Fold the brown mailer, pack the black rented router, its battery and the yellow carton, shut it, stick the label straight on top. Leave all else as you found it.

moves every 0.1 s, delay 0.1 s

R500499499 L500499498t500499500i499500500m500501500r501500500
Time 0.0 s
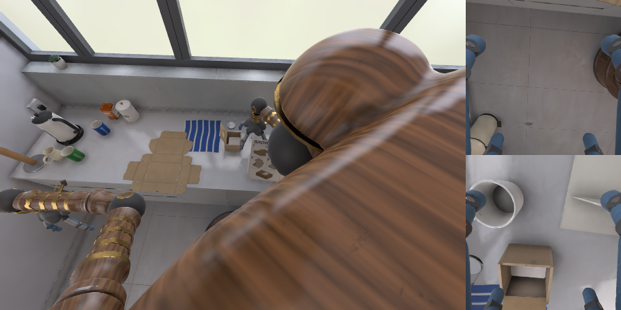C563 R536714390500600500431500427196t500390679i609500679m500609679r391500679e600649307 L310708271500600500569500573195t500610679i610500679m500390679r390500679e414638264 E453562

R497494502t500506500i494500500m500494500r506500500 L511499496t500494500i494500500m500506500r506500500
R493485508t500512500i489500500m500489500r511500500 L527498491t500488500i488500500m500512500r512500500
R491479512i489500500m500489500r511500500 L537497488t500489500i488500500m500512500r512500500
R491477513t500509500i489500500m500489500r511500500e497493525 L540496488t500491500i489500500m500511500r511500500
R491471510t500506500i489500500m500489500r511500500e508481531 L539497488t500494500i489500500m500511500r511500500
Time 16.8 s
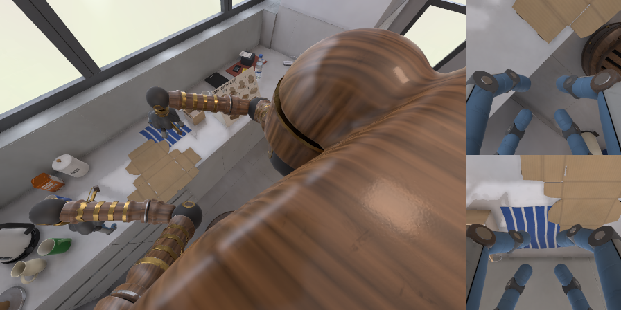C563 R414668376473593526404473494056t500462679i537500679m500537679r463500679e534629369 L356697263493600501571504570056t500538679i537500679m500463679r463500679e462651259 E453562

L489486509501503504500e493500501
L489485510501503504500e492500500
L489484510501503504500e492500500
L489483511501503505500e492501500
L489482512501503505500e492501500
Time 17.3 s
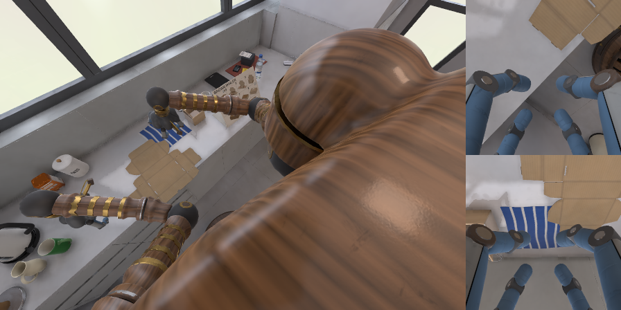C563 R414669376473593526404473494056t500462679i537500679m500537679r463500679e534629369 L349688269486599503575509566056t500538679i537500679m500463679r463500679e458651259 E453562

L489481512501503505500e491501500
L490480513501504506500e491500500
L490480513501504506500e492501499
L490479514501504506500e490500499
L491478515501504506500e490500499
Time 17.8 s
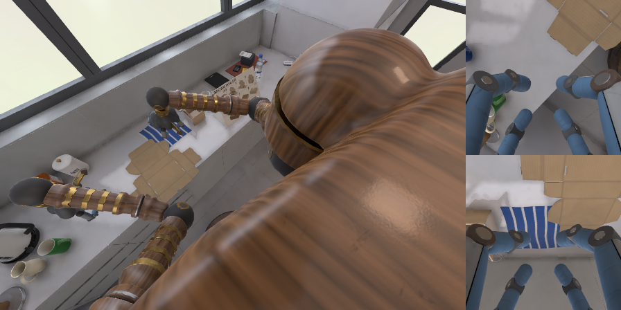C563 R414668376473593526404473494056t500462679i537500679m500537679r463500679e534629369 L343677277476597505578516561056t500538679i537500679m500463679r463500679e454652258 E453562

L492478515500505506500e490501499
L493478515500505506500e490501498
L493477516500505506500e490501498
L494477517501505507500e490501498
L496478517501506507500e491502498
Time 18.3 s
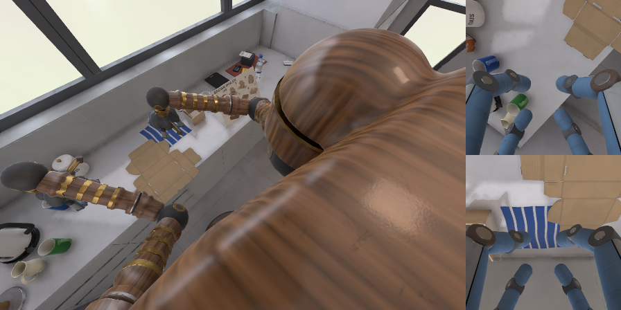C563 R415669376473593526404473494056t500462679i537500679m500537679r463500679e534629369 L339665287466594507581526553056t500538679i537500679m500463679r463500679e449653257 E453562

L498477517500506507500e490502497
L499477518499506507500e490501497
L501478519499506507500e490501497
L502479519500506507500e490501496
L504480519500507506500e490502495
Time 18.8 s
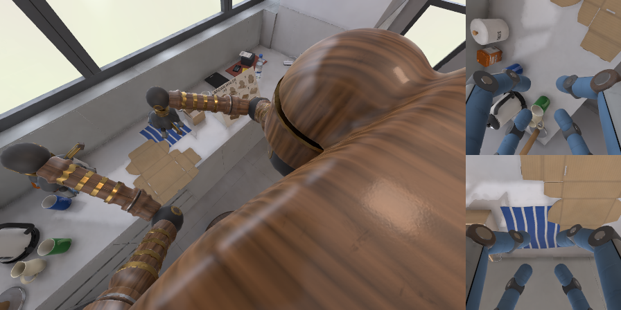C563 R415668376473593526404473494056t500462679i537500679m500537679r463500679e534629369 L338652298455589510582537543056t500538679i537500679m500463679r463500679e444654255 E453562

L506481519499507506500e490502495
L507482519499507507500e491502495
L509483519499508507500e492502495
L512485519498508506500e492502495
L514487519498508506500e491503494
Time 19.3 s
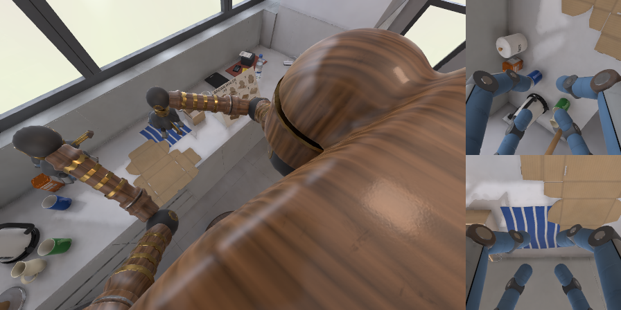C563 R415669376473593526404473494056t500462679i537500679m500537679r463500679e534629369 L343642312445583514582549528056t500538679i537500679m500463679r463500679e439655252 E453562

L515489519498508506500e492503493
L516490518498507506500e492503494
L516492518499507505500e491502494
L516494518500506505500e490502493
L514495518502505504500e489502493
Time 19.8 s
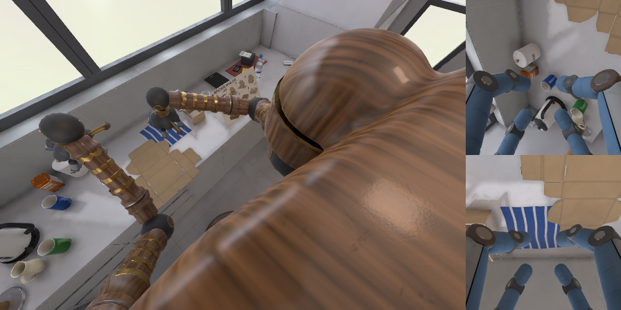C563 R414668376473593526404473494056t500462679i537500679m500537679r463500679e534629369 L351638322439577518579558518056t500538679i537500679m500463679r463500679e435657248 E453562

L512496517503504503500e488501493
L509497517505502503500e486501493
L507499517506501502500e485501492
L505501516507500500500e484500492
L504503514508499499500e483500491
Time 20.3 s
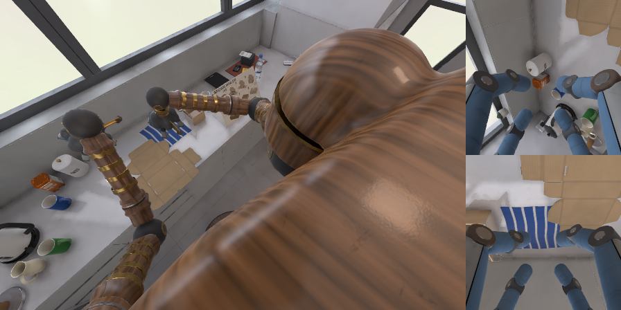C563 R414669376473593526404473494056t500462679i537500679m500537679r463500679e534629369 L356637333436572527577560522056t500538679i537500679m500463679r463500679e428657243 E453562

L503505512509499498500e483501490
L503507511508498498500e484500490
L503508510508498497500e484499490
L504510510508499497500e484500489
L505512510507500496500e484500489
